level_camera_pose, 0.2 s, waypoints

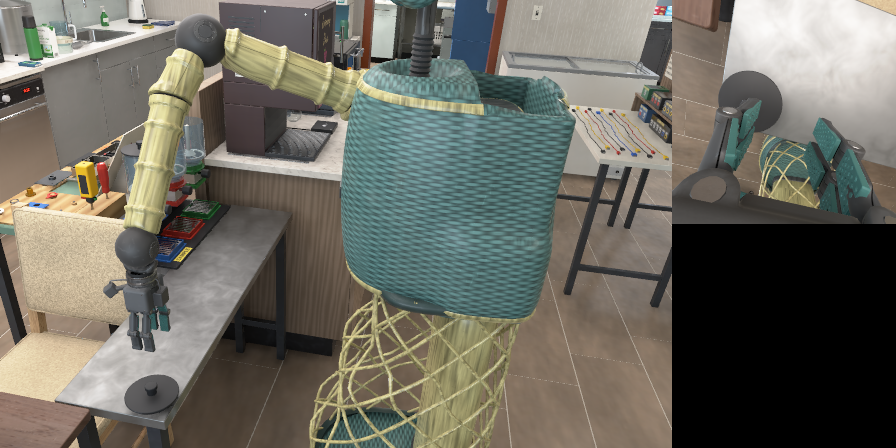R -387 819 985, 1 100 1, 19 -1 98, 62. Base. Camera 952, 2 46 89, 100 -4 0
R403705496501600501519499598062 B500500500

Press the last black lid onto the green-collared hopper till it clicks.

R404713484501600500519500598062
